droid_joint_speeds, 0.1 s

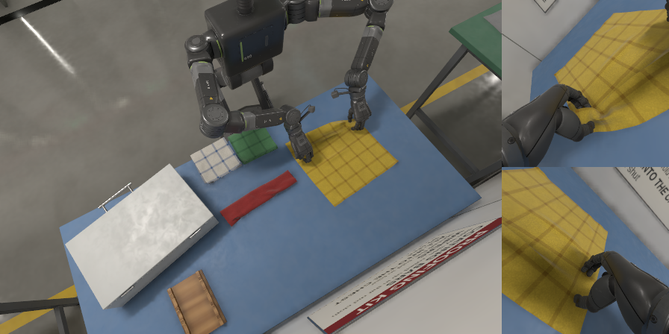R joints 93 19 -109 100 50 -67 90, 498 -9 866, -4 -1 -100, 100 8 -4, 47, tips 15 16 124, 24 79 126, 6 78 125, -10 40 66, -22 39 60. L joints 101 59 -121 111 50 -46 66, 488 267 866, -3 0 -100, -99 10 3, 23, tips 15 -29 124, 24 -66 125, 6 -66 125, -10 -41 60, -22 -40 54. Torso joints 290. Base. Camera 893 -402 2019, -36 13 -92, 48 88 -6

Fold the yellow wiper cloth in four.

[-0.03, 0.04, 0.01, 0.36, -0.13, -0.22, 0.26, 0.51, 0.000, 0.000, 0.000, 0.000, 0.000, 0.000, 0.000, 0.000, 0.000, 0.000, 0.000, 0.000, 0.000, 0.000, 0.000, -0.03, 0.23, 0.01, 0.36, -0.21, -0.14, 0.13, 0.76, 0.000, 0.000, 0.000, 0.000, 0.000, 0.000, 0.000, 0.000, 0.000, 0.001, -0.001, 0.010, 0.004, 0.005, 0.013, 0.000, 0.000, 0.000, 0.00]
